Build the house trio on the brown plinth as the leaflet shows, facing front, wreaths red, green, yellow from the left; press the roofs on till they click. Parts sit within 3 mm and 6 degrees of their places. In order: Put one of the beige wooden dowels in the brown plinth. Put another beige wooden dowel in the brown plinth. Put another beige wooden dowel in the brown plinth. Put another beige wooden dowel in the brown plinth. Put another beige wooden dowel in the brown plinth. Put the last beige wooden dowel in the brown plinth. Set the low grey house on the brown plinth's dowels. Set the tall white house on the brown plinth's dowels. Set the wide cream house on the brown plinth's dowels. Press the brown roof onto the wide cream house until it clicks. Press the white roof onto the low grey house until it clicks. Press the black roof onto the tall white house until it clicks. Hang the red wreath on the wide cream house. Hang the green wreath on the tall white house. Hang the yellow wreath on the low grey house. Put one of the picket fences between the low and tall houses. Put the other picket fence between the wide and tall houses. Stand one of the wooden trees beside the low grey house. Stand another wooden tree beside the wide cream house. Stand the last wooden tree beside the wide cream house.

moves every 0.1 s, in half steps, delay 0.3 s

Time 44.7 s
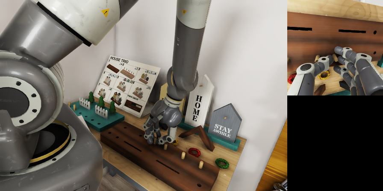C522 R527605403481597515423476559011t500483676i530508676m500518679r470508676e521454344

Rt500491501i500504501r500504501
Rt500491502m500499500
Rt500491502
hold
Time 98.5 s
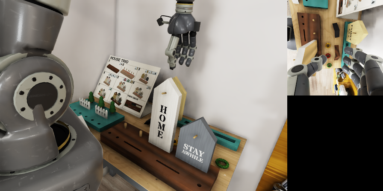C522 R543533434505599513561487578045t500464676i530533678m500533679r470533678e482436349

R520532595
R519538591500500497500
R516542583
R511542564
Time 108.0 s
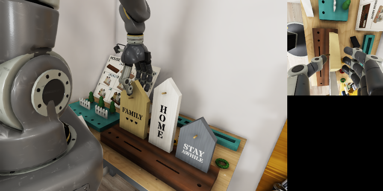C522 R502558421507599510562488578044t500465676i530532678m500533678r470532678e469431339

R503446500
R515464503
R533480507
R556498510497500500500
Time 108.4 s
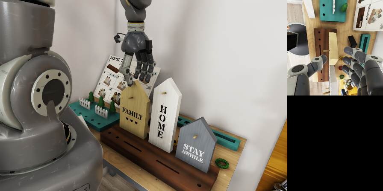C522 R502547421507599511562488578044t500465676i530532678m500533678r470532678e467429333

R577510515
R589524518497500500500
R594534521t500496500i500504500m500504500r500504500
R594546521t500493500i500507500m500507500r500507500
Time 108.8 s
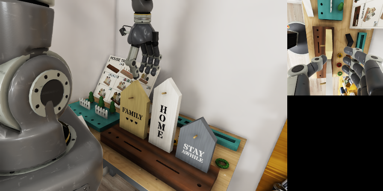C522 R511543423507599509562488578044t500465676i530532678m500533678r470532678e470431338

R590552519499498498500t500494500
R587560512
R583566507503500498500
R583568500
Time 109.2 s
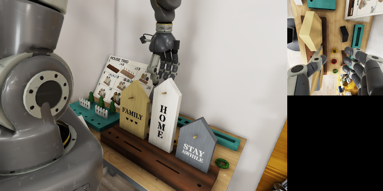C522 R532552427506600508561490578053t500461676i530537678m500537678r470537678e481436352

R581568494503498498500e549536535
R580570487503498498500e552538528
R578570483506498498500e556538520
R575568480506498498500e558538514
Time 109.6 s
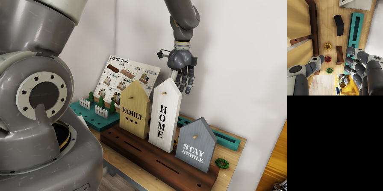C522 R550566428507599508561490579057t500459676i530539678m500539678r470539678e493445361

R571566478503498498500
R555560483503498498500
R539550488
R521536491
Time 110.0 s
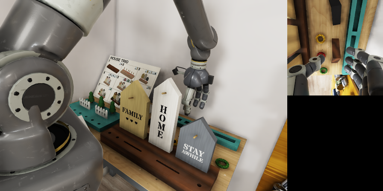C522 R567581425507599510559488580057t500459676i530539678m500540678r470539678e506454366

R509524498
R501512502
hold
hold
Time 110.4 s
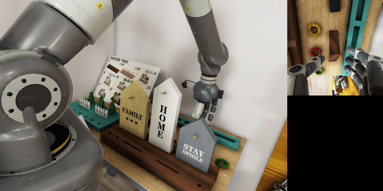C522 R575592422507599511559487580057t500459676i530539678m500540678r470539678e512459367

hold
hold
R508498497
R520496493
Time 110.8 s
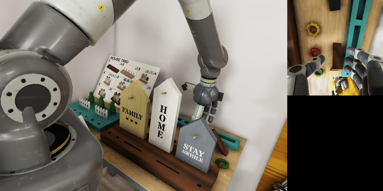C522 R575592422508599511559486580057t500459676i530539678m500540678r470539678e512459367

R535492486500504500500
R547492482500506500500
R554494482500508500500
R552496483500508500500
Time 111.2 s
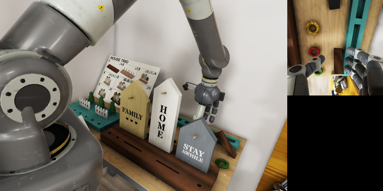C522 R578592421508599511559486580057t500459676i530539678m500540678r470539678e513460366

R537504486500506500500
R517512492500504500500
R506508498
hold
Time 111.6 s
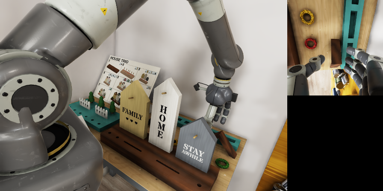C522 R589591418508599511563486576057t500459676i530539678m500540678r470539678e518464365

hold
R506498498
R514494495
R524492489500498500500
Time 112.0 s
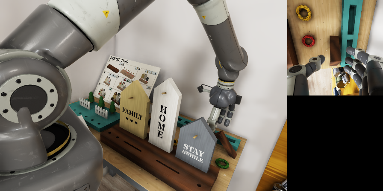C522 R590592417509599511564486576057t500459676i530539678m500540678r470539678e519464365

R530492487
R524500492
R510510497
R503508500502498499500
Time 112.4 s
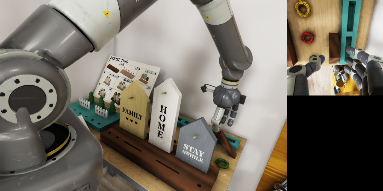C522 R595591415508599511563486576057t500459676i530539678m500540678r470539678e521465364

hold
R500500500500500500500
hold
hold
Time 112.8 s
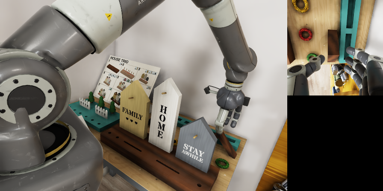C522 R597592415509599511563486577057t500459676i530539678m500540678r470539678e522467364

R499506498
R499516498
R498530501
R498540501
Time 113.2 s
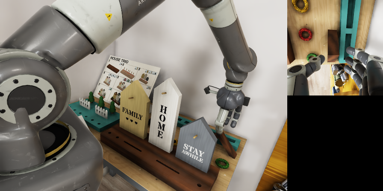C522 R597593415509599511563486576057t500459676i530539678m500540678r470539678e523467364

R500540500
R500534500t500505500i500495500m500496500r500496500
R500524500m500495500r500495500
R499518498t500506500i500495500m500495500r500495500
